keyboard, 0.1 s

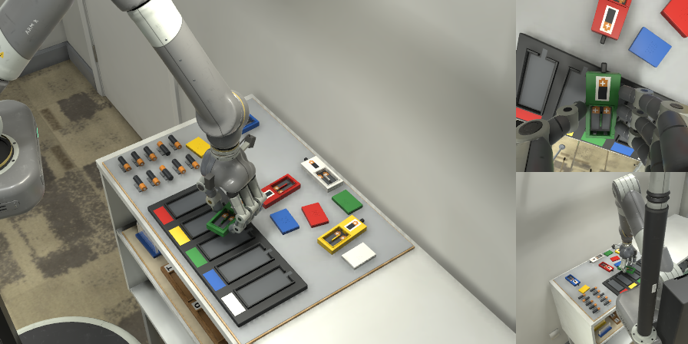R -89 1162 1094, 0 100 0, 81 0 -58, 43, tips 0 -35 176, 30 32 178, 0 32 178, -30 32 178. Base. Camera 1248, -2 69 72, 100 2 0

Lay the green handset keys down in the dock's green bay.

> a3 f5 s10 e5 x15
